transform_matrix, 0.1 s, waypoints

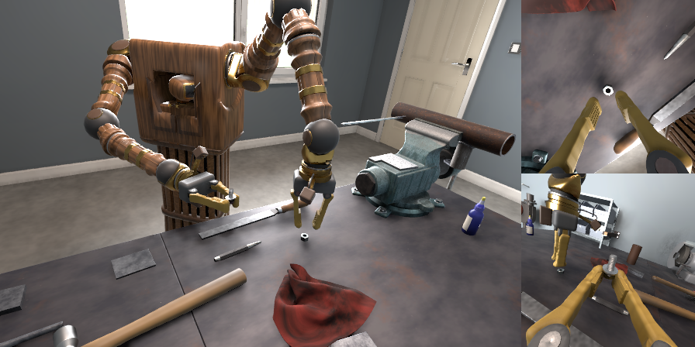R 485 324 100, 40 92 2, 92 -40 2, 15. L 417 496 49, 0 0 -100, 21 -98 0, 25. Camera 1008 523 457, -87 -22 -45, -27 96 6
right matrix: -0.029 0.918 0.396 0.485 -0.013 -0.397 0.918 0.324 0.999 0.021 0.023 0.100; gripper: 0.015
left matrix: 0.977 0.212 0.000 0.417 0.212 -0.977 0.000 0.496 0.000 0.000 -1.000 0.049; gripper: 0.025

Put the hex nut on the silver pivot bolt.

right matrix: -0.023 0.917 0.398 0.485 -0.012 -0.398 0.917 0.324 1.000 0.017 0.021 0.099; gripper: 0.000
left matrix: 0.978 0.209 0.001 0.421 0.209 -0.978 -0.004 0.496 0.000 0.004 -1.000 0.036
